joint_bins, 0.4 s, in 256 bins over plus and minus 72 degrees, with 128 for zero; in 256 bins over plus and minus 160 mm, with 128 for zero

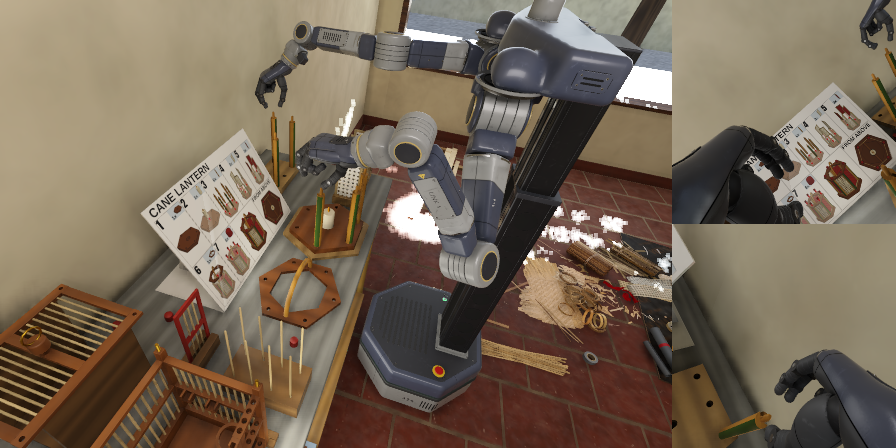R joints -23 91 98 39 -67 -62 -54, 732 -99 255, -1 0 -100, 87 49 0, 33, tips 15 23 124, 23 71 125, 6 71 125, -10 40 66, -21 39 59. L joints 92 41 -43 121 72 -87 -16, 411 378 336, 36 -9 -93, -91 19 -37, 32, tips 15 -23 124, 24 -70 125, 6 -70 126, -10 -40 66, -22 -39 60. Torso joints 658. Base. Camera 226 963 735, 17 -74 -65, -95 -29 9

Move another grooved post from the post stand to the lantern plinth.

128 128 128 128 128 128 128 87 128 128 128 128 128 128 128 128 128 128 128 128 128 128 128 128 128 128 128 128 128 128 85 128 128 128 128 128 128 128 128 128 128 128 128 128 128 128 128 128 128 128
